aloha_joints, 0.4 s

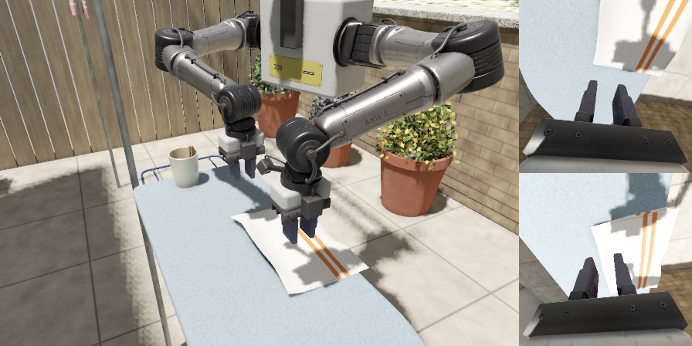R joints 91 -7 -102 79 93 -78 15, 462 157 1025, 0 0 -100, -95 32 0, 26. L joints 104 56 -123 92 98 -69 103, 545 397 1025, 0 0 -100, -95 32 0, 26. Torso joints 409. Base. Camera 980 737 1444, -62 -62 -48, -70 71 -2
[1.823, 0.981, -2.142, 1.597, 1.706, -1.210, 1.794, 0.28, 1.580, -0.123, -1.786, 1.381, 1.623, -1.359, 0.256, 0.28, 0.409, 0.000, 0.000, 0.000]

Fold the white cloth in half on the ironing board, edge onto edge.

[1.822, 0.980, -2.141, 1.597, 1.707, -1.209, 1.795, 0.28, 1.581, -0.122, -1.786, 1.383, 1.623, -1.359, 0.257, 0.28, 0.409, 0.000, 0.000, 0.147]
